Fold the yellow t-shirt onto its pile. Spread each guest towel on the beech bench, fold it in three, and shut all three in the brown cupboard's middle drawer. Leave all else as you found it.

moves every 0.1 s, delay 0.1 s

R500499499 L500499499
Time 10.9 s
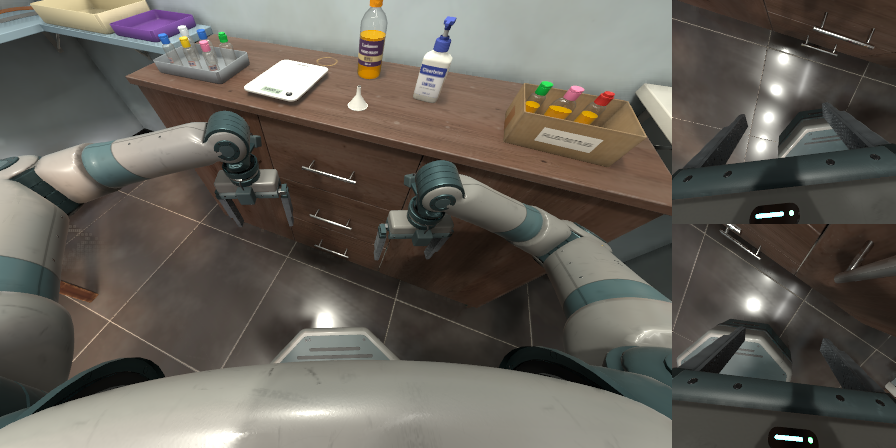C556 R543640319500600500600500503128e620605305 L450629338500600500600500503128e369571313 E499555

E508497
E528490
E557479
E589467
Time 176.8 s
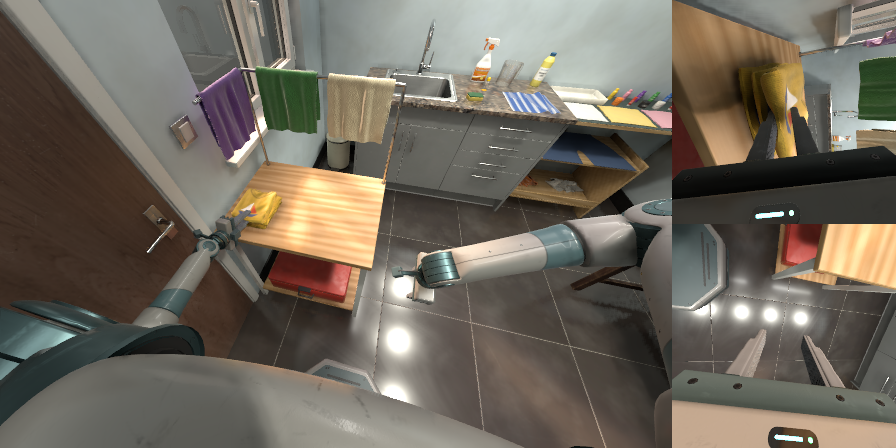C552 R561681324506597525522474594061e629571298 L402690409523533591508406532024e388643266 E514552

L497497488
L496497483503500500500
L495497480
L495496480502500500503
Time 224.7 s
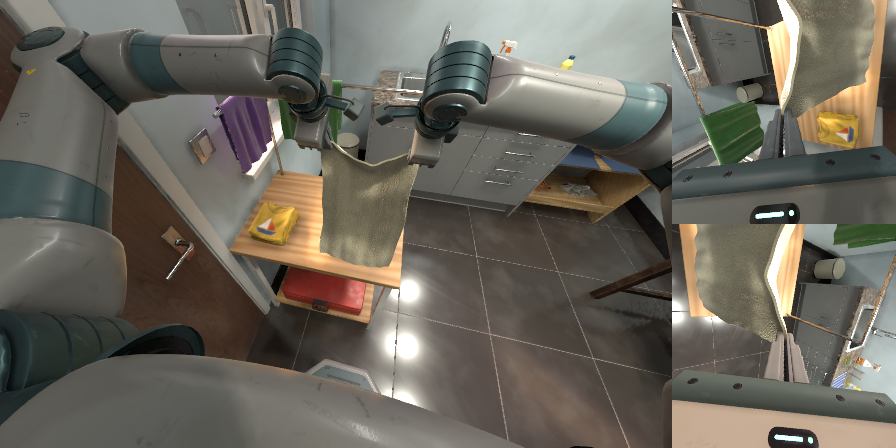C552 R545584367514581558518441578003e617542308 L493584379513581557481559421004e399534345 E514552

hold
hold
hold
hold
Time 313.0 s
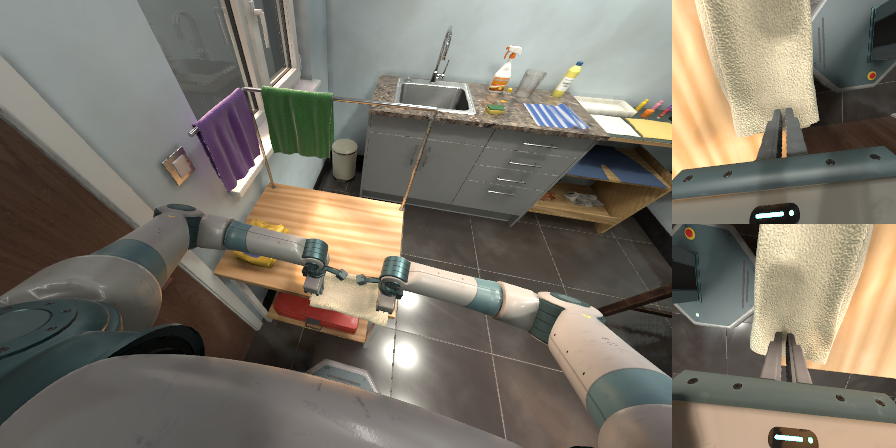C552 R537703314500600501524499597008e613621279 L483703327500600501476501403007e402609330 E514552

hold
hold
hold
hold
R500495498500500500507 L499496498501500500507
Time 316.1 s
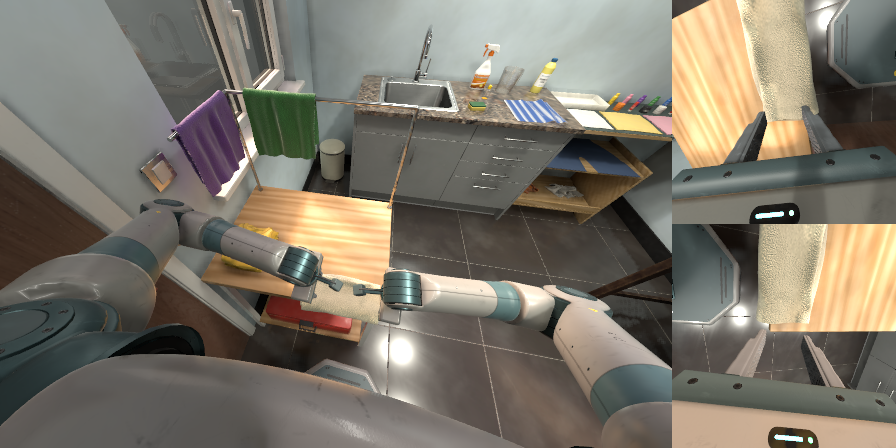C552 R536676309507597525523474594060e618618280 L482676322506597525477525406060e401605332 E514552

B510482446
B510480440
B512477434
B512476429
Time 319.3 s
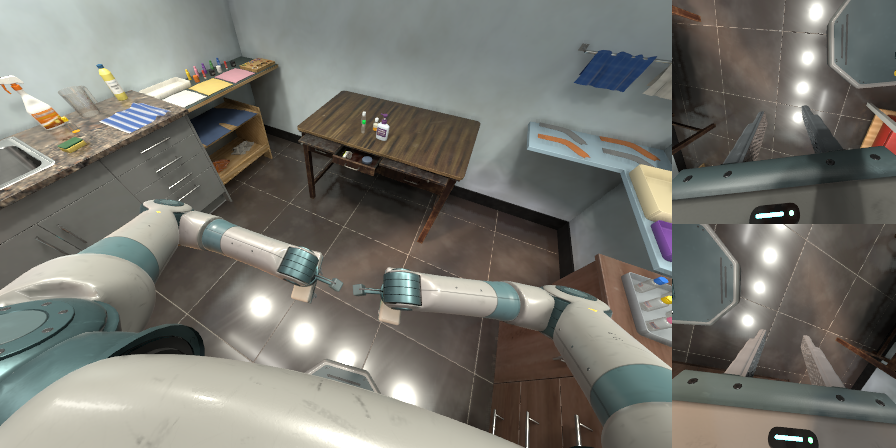C552 R535676309506597525523474594060e615618281 L482676323506597525477525406060e399605333 E514552

B518510453
B519512448
B521512444
B523513440
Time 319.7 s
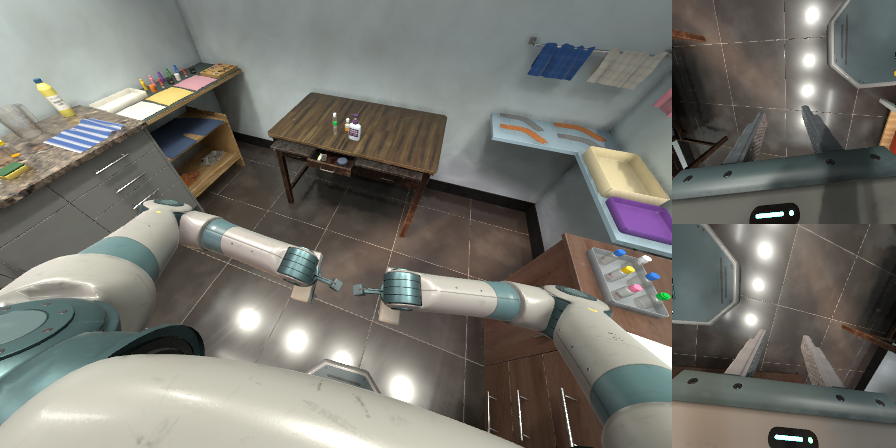C552 R536676309506597525523474594060e615618282 L482676323506597525477525406060e398605331 E514552

B524513436
B526514431
B528515427
B529516424
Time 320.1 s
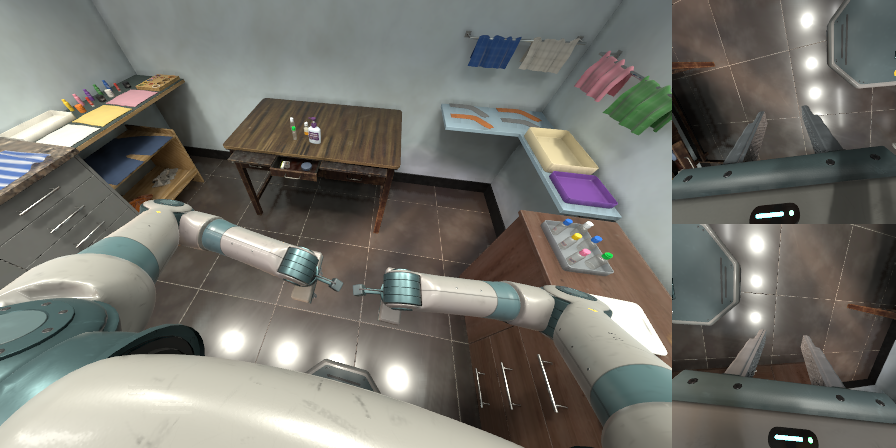C552 R536676309506597525523474594060e615618282 L482676323506597525477526406060e398605331 E514552

B529516422
B530516420
B531517418
B532517416
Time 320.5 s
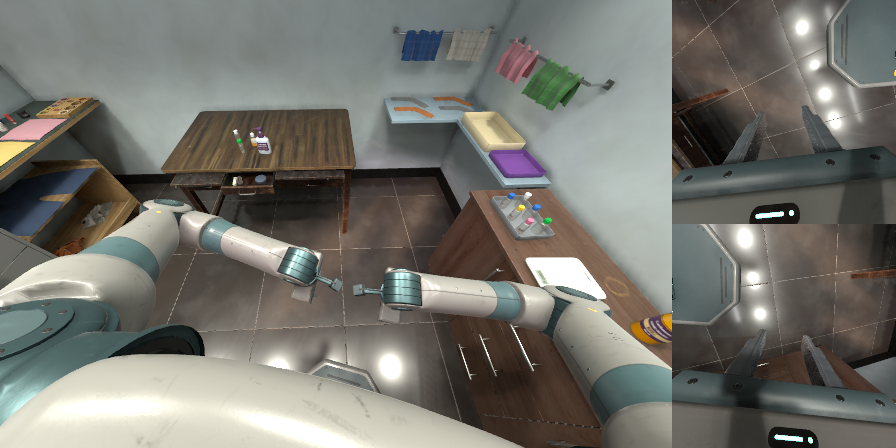C552 R536676309506597525523474594060e615618281 L482676322506597525477525406060e398605330 E514552

B533517414
B533518413
B533518413
B533518413
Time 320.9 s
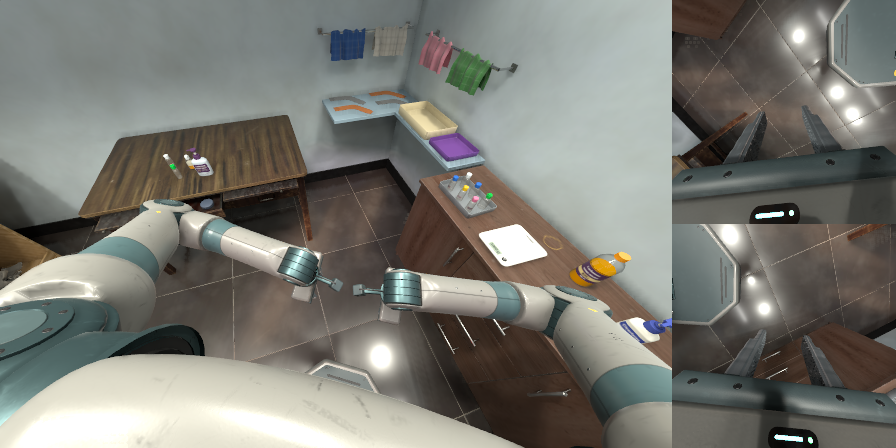C552 R536676309506597525523474594060e615618281 L482676322506597525477525406060e398605330 E514552

B533517413
B533517414
B533517415
B532517417
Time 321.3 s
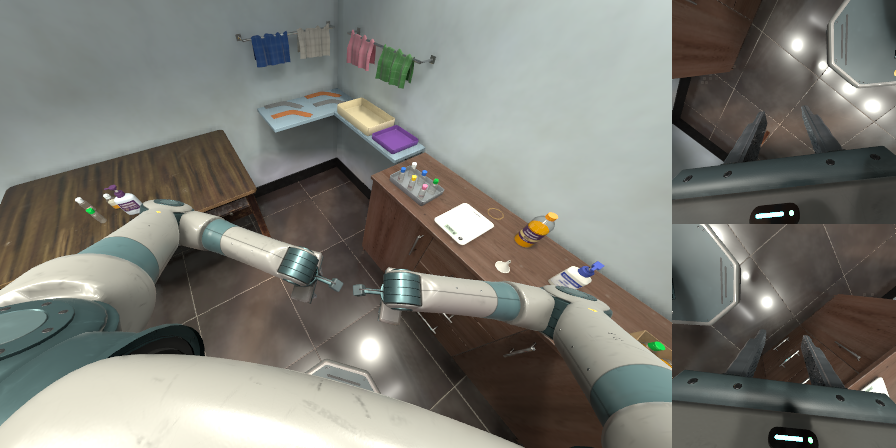C552 R536676309506597525523474594060e615618282 L482676322506597525477525406060e398605330 E514552

B531517419
B530516421
B529516424
B527515427
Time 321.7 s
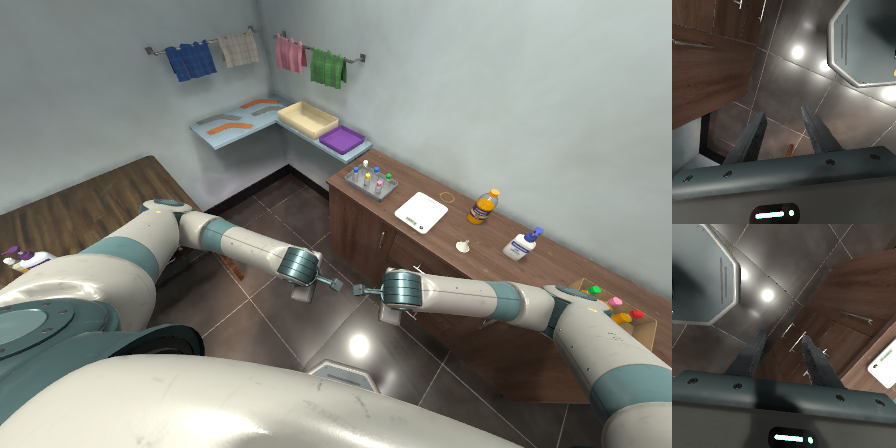C552 R536676309506597525523474594060e616618280 L482676322506597525477525406060e400605334 E514552

B526514430
B525514434
B523513439
B521512443
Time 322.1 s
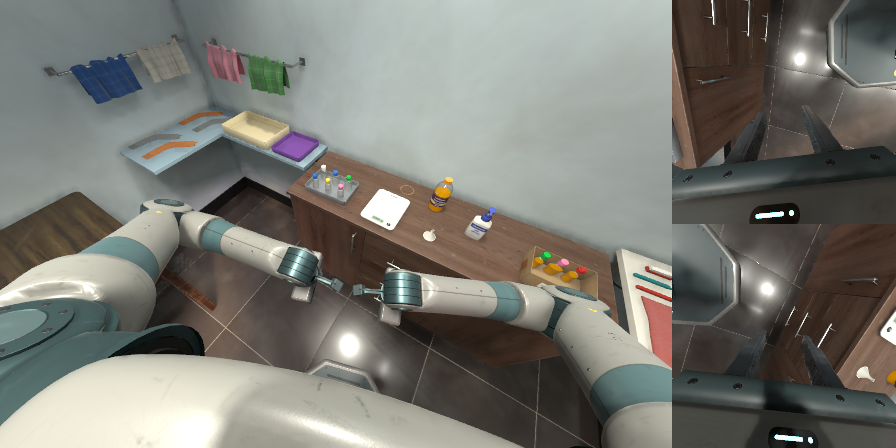C552 R535676309506597525523474594060e616618280 L482676322506597525477525406060e400605334 E514552

B520511447
B518511452
B516509458
B514508463
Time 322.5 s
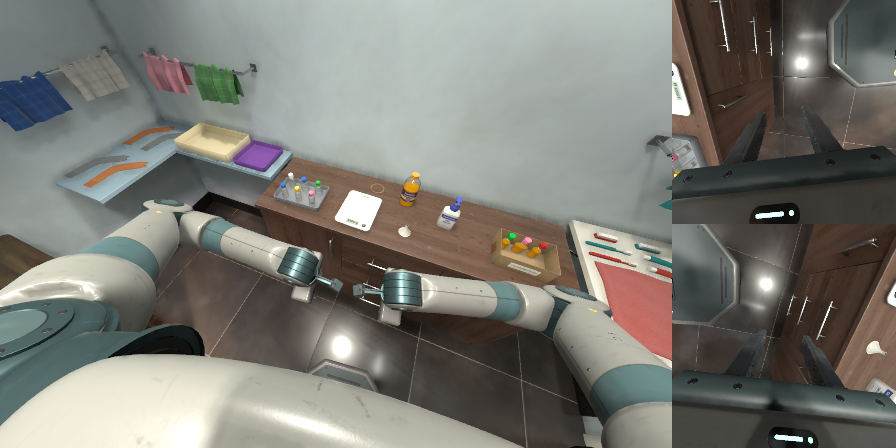C552 R535676309506597525523474594060e615618280 L482676322506597525477525406060e399605332 E514552

B512507468
B509506473
B507505480
B505503486
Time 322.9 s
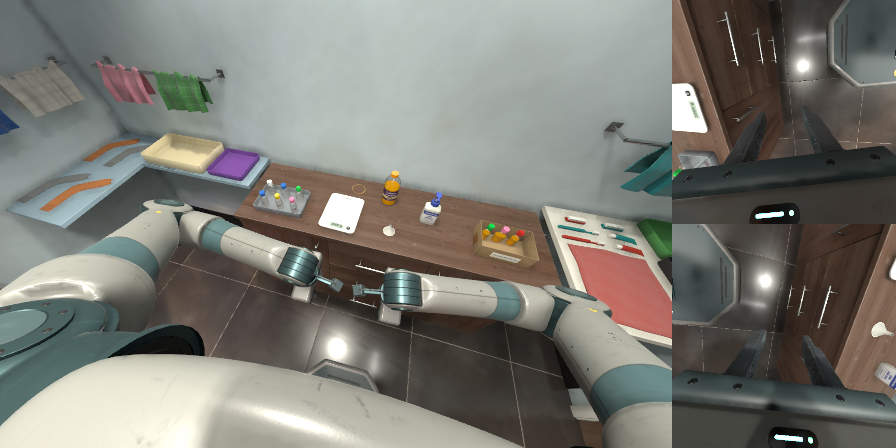C552 R535676309506597525523474594060e615618281 L482676322506597525477525406060e398605331 E514552

B503502491
hold
hold
hold
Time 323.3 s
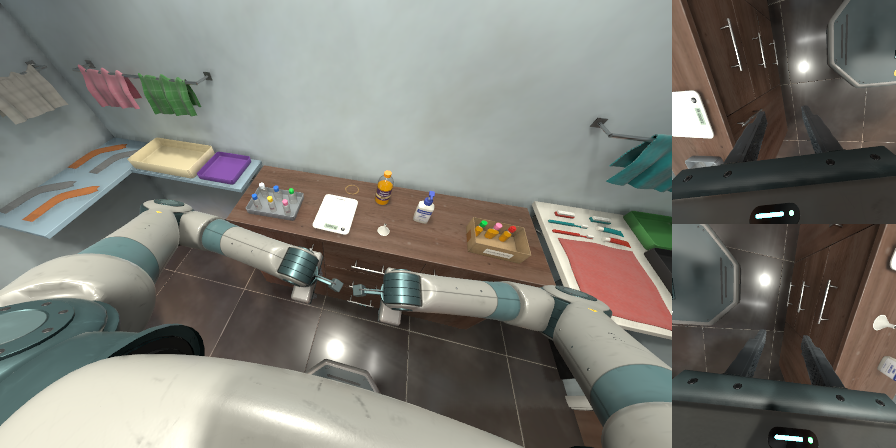C552 R535676309506597525523474594060e615618281 L482676322506597525477525406060e397605330 E514552

E496502
E478509
E456519
E442525
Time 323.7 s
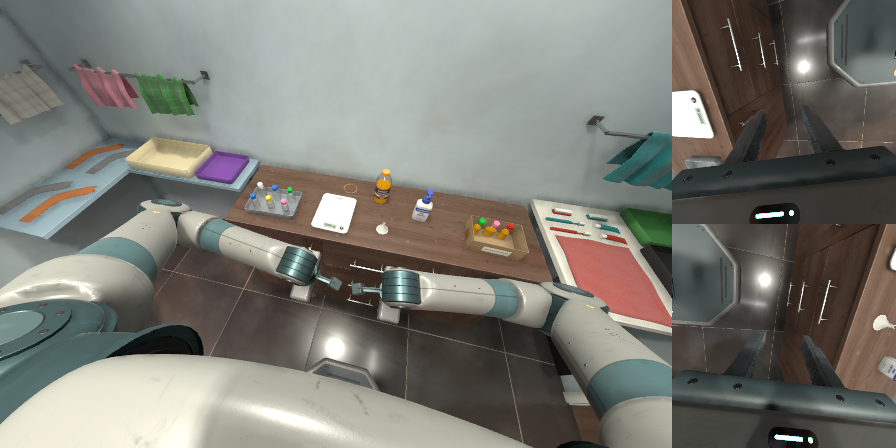C553 R532676311505597525519474595060e612618287 L478676322505597525481525405060e393605326 E512553

E450521
hold
hold
hold
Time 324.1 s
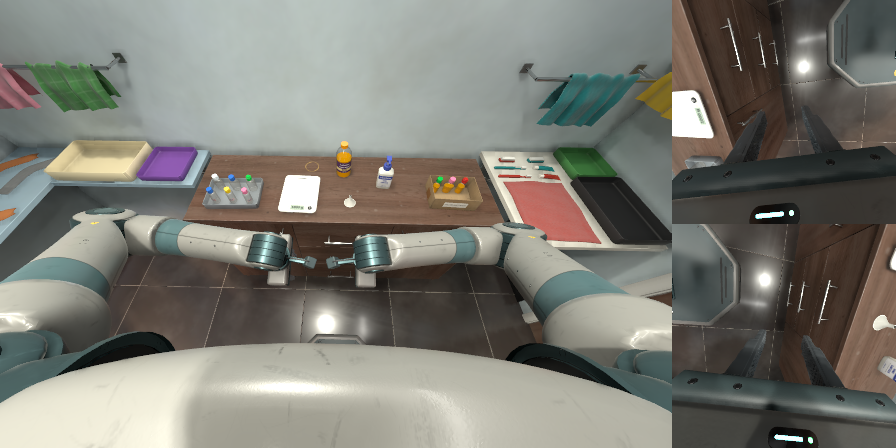C558 R516674317500597526500474597060e599616309 L461674317500597525500525403060e377603305 E500558

hold
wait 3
R500500499 L500500499
R500503499e500503500 L500502499e500503501
R500506499e500507500 L500506499e500507501
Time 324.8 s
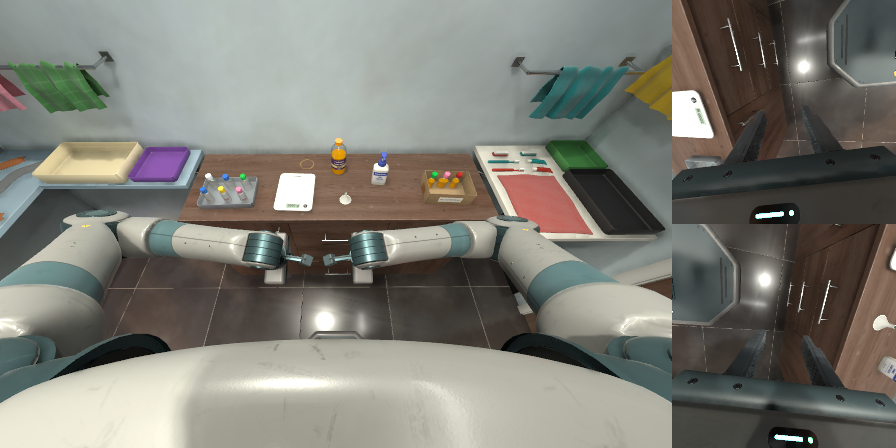C558 R515674318500597526499474597060e598616310 L460674317499597525501526403060e376603304 E500558

R501511499e501511500 L501511499e500511501
R501515499e501515501 L501515499e500515501
R501519499e501519501 L501519499e500520501
R500523499e500524501 L500523499e500524500
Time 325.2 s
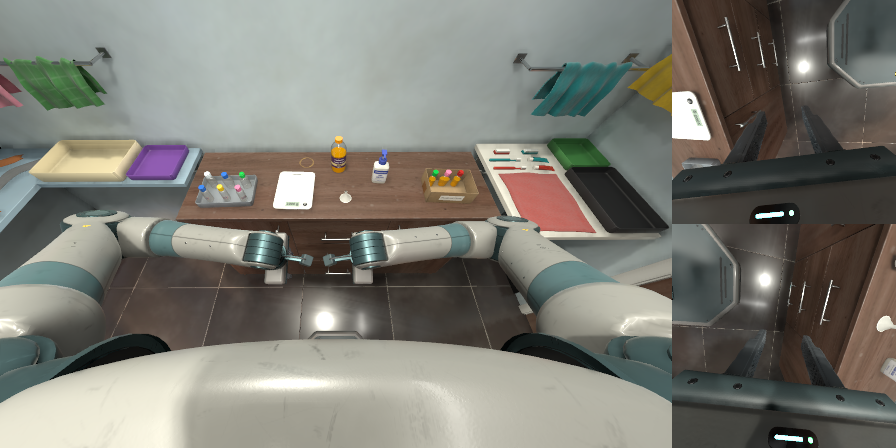C558 R515674317500597526499474597060e599616310 L460674317499597525501525403060e376603304 E500558

R500527499e500527500 L500527499e500527500
R500531499e500529499 L500531499e500530499
R500534499e501530498 L500534499e500531499
R500533499e501530498 L501533499e500531499
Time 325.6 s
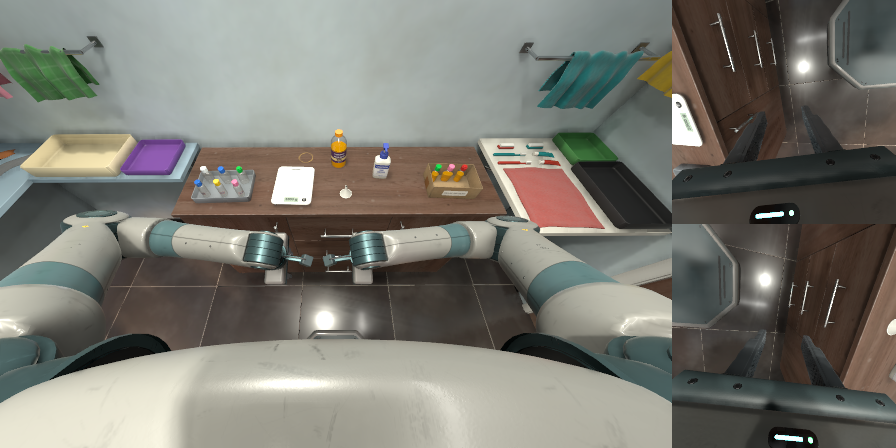C558 R515675317500597526499474597060e599615310 L460675317499597525501525403060e376602304 E500558

R500530499e501529499 L501530499e500529500
R500528499e501528500 L501528499e500528500
R501527499e501527500 L500527499e500528500
R501528499e501528500 L500528499e500528500
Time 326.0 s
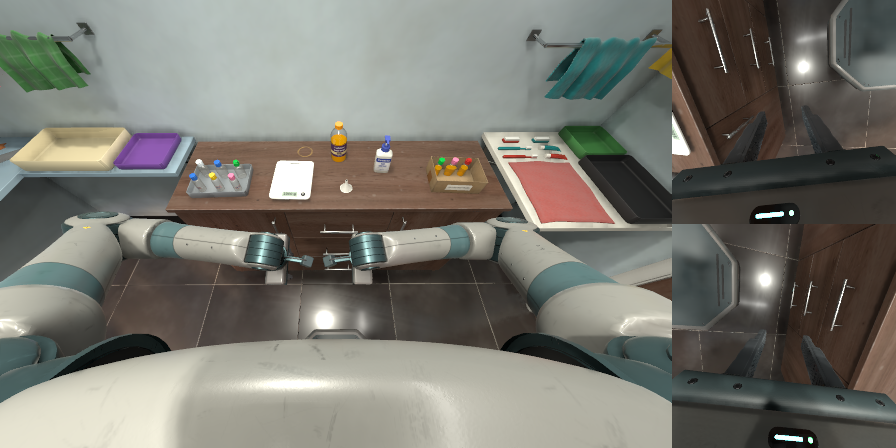C558 R515676318500597526499474597060e599617309 L460676317499597525501525403060e376604304 E500558

R500528499e501528500 L500528499e500528500
R500527499e500528500 L500527499e500527501
R500526499e500527501 L500526499e500527501
R500527499e500528501 L501527499e500528501
